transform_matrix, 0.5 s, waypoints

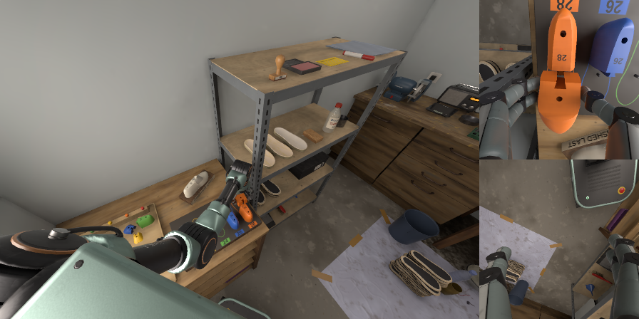R 182 -281 937, 1 -10 -100, 15 98 -10, 126, tips 0 -75 146, 12 74 147, -12 74 147. L 554 180 930, 3 2 -100, -79 61 -1, 49, tips 0 33 145, 12 -30 146, -12 -35 147. Base. Camera 128 28 1680, 65 24 -72, 35 -94 0
right matrix: -0.989 0.149 0.009 0.182 0.147 0.984 -0.099 -0.281 -0.024 -0.096 -0.995 0.937; gripper: 0.126; thumb: 0.000 -0.075 0.146; index: 0.012 0.074 0.147; middle: -0.012 0.074 0.147
left matrix: -0.612 -0.790 0.028 0.554 -0.790 0.613 0.020 0.180 -0.033 -0.010 -0.999 0.930; gripper: 0.049; thumb: 0.000 0.033 0.145; index: 0.012 -0.030 0.146; middle: -0.012 -0.035 0.147
base: 0.000 0.000 0.000

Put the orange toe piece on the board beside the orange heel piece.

right matrix: -0.988 0.151 0.012 0.182 0.149 0.984 -0.099 -0.280 -0.026 -0.097 -0.995 0.937
left matrix: -0.613 -0.790 0.015 0.555 -0.790 0.613 0.025 0.179 -0.029 0.004 -1.000 0.920; gripper: 0.034; thumb: 0.000 0.006 0.137; index: 0.012 -0.008 0.140; middle: -0.012 -0.012 0.141
base: 0.000 0.000 0.001
